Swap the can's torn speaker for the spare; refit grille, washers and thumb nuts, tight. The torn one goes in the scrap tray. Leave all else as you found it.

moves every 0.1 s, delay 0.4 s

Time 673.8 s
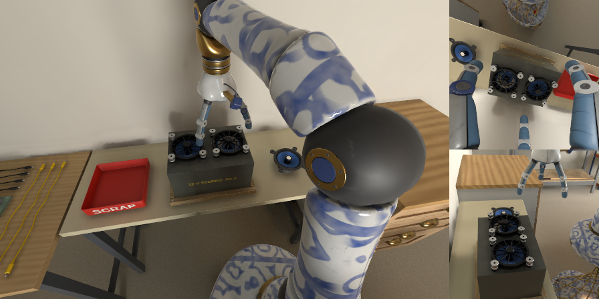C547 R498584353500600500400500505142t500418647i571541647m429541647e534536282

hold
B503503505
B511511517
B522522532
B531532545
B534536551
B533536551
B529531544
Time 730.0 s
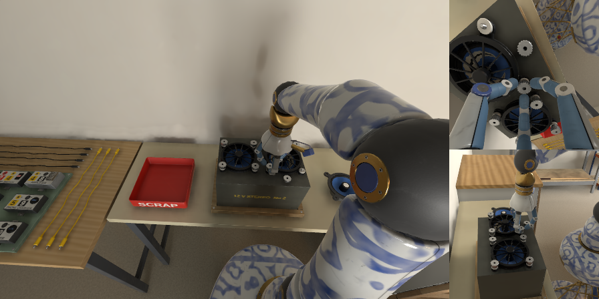C547 R540625350500600500406500466026t500479646i518510646m481511646e542534274

R500500500500562500500i501500500
R500500500500562500500
R500500500500561501500m500501500
R500499500500561501500
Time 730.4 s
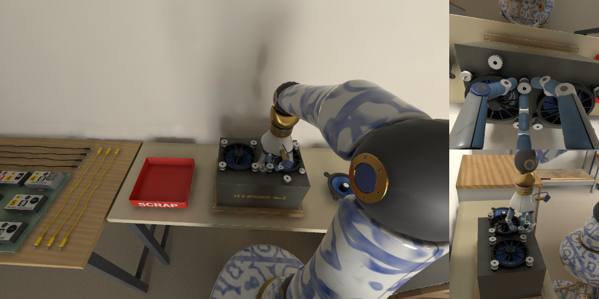C547 R540625350500600500409500542028t500478646i519511647m480511646e542534273

R500499500500561501500
R500500500499562500500
R500500500499562500500
R500500500500561500500
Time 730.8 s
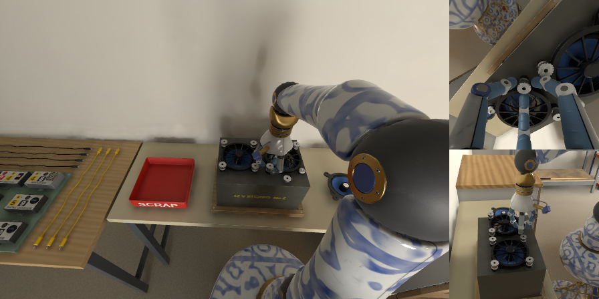C547 R540625350500600500488500599029t500477647i520511647m480511647e542534273

R500500500501561500500
R500500500500562500500
R500500500500562501500
R500500500500561500500
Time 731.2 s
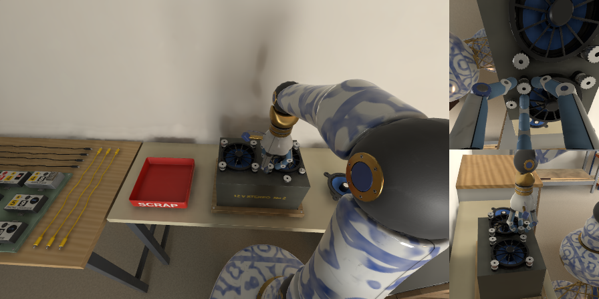C547 R540625350500600499571500571030t500477647i520511647m480512647e542534274

R500499499500561500500
R500499500500560500500
R500500500500553500500
R500500500500543500500
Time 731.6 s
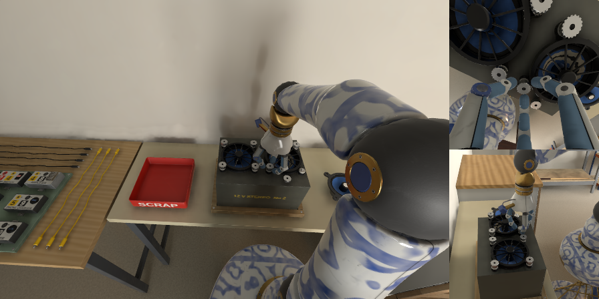C547 R540625350500600500600500500030t500477647i520511647m480512647e542534274

R500500500500525500500
R500500500500510500500
R500500500
hold
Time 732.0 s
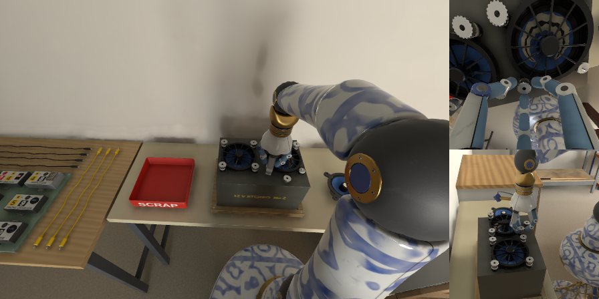C547 R540625350500600500558500419030t500477647i520511647m480512647e541534274

R500500500500499500500t500504500i497499500m502498500
Rt500506500i495498500m504497500
R500501500500499500500t500506500m504497500
Rt500506500i495497500m504497500
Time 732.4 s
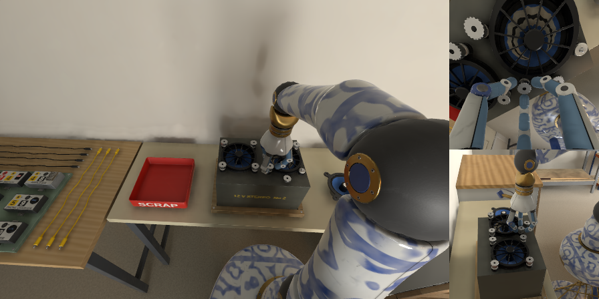C547 R540625350500600500538500407030t500477647i520511647m480512647e541534274

R500502500500499500500t500503499i498499499m502499499
Rt500507496i492496496m507496496
R500501499500497500500t500510494i488493493m513493493
R500501499500490500500t500512494i486492492m514492492
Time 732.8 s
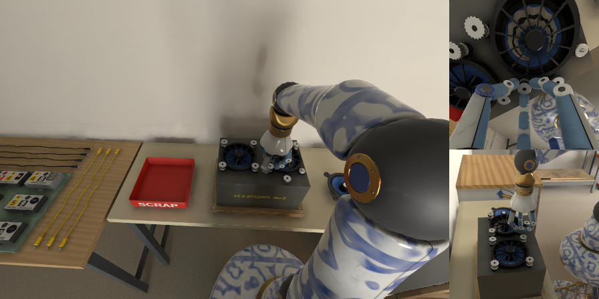C547 R540625350500600500539500408022t500482647i517510647m483510647e541534274

R501501500500481500500t500511495m513492493
R501500500500464500500i487492493
R500500500500448500500i488492494m513494494
R500500500500440500500
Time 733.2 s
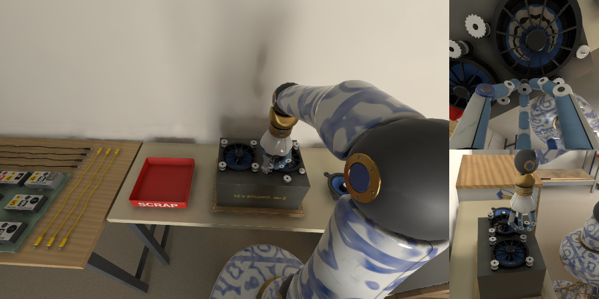C547 R540626350500600500542500409019t500483646i516509646m484509646e541534274

R500500500500438500500
R500500500500438500500
R501500500500438500500
R501500500500439500500i489491493m514494493
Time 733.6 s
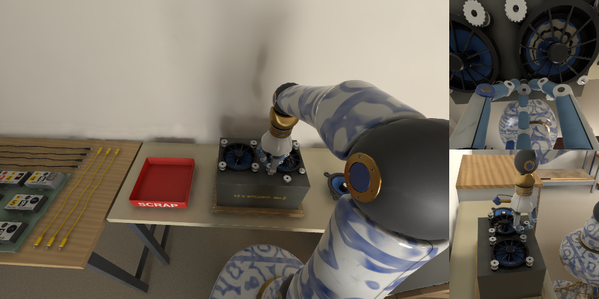C547 R540626350500600500585500448019t500483646i515510646m484508646e541534274

R500500500500439500500
R500501500501439500500
R501501500501438500500
R500500500500438499500
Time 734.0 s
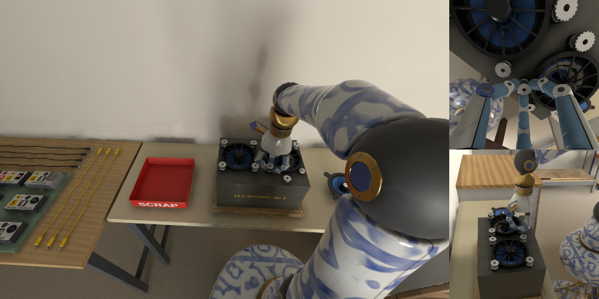C547 R540626350500600500594500535019t500483646i515509646m484508646e542534274

R500500501500438499500
R500500501500438500500
R500500500500438500500
R500501500500439500500
